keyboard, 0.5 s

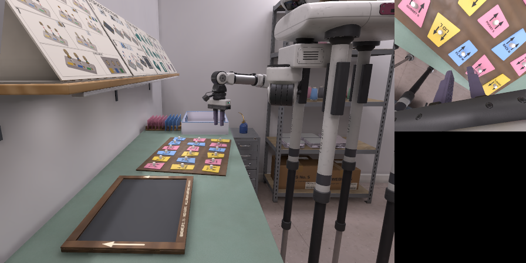R 108 257 1249, 0 100 0, -75 0 66, 26. Base. Camera 410, 0 23 97, 100 1 0

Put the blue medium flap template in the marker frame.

> a8 f80 w7 q25
